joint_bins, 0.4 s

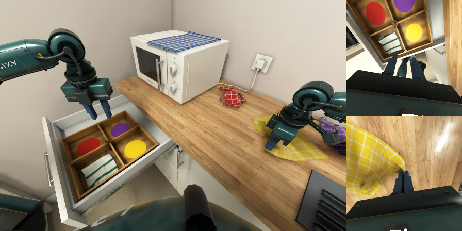R joints 95 63 -100 110 -89 84 -7, 427 -292 200, 0 0 -100, -81 59 0, 3. L joints 107 66 -95 115 -79 97 -116, 396 295 300, 0 1 -100, 26 -96 -1, 36. Torso joints 412. Base. Head 8 42. Camera 112 12 586, 73 10 -67, 14 -99 0

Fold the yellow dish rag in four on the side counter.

127 131 131 165 124 132 156 13 128 128 128 128 128 128 128 85 128 128 128 128 128 128
